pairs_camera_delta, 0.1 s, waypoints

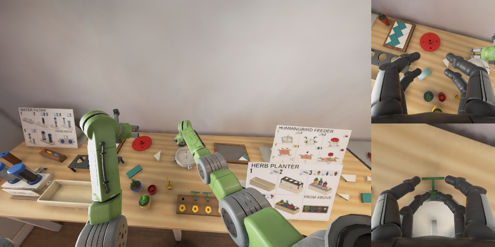R -25 145 938, -9 49 87, 96 -18 20, 46, tips 18 -31 147, 18 30 147, -18 13 147, -18 -13 147. L -284 52 612, -12 18 98, 98 -12 14, 48, tips 18 32 147, 18 -32 147, -18 -32 147, -18 32 147. Base. Camera 769, 0 -76 -65

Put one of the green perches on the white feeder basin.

R: position x=+0 y=+0 z=+0 rotation rx=+0.2 ry=+0.1 rz=-0.1 grip=-1 thumb thumb_x=+0 thumb_y=+0 thumb_z=+0 index index_x=+0 index_y=+0 index_z=+0 middle middle_x=+0 middle_y=+12 middle_z=-1 ring ring_x=+0 ring_y=-12 ring_z=-1 | L: position x=+1 y=+0 z=-1 rotation rx=-0.4 ry=+0.5 rz=+0.1 grip=+1 thumb thumb_x=+0 thumb_y=+0 thumb_z=+0 index index_x=+0 index_y=-1 index_z=+0 middle middle_x=+0 middle_y=-1 middle_z=+0 ring ring_x=+0 ring_y=+1 ring_z=+0 | base forward=+1 left=+0 turn_left=+0.0
